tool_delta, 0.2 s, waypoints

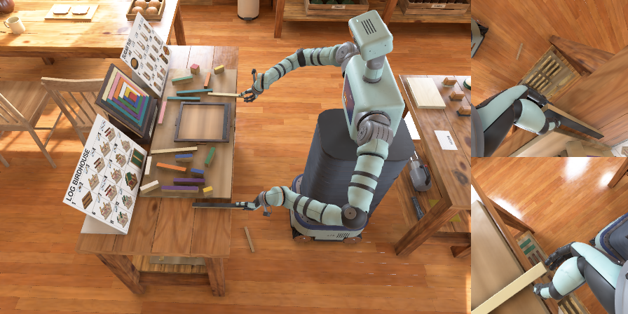R 34 1226 1320, -84 52 14, 54 80 28, 37, tips 13 14 104, 18 64 105, 3 64 106. L 1 1241 670, -100 5 7, -6 -98 -19, 3, tips 13 -30 104, 18 -49 106, 4 -42 104. Base. Camera 2048, -1 80 60, 100 1 0

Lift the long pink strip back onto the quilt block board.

R499511482500500500499t500500500i500500500m500500500 L500500500500500500497t505480492i498521490m500500500 B500500500
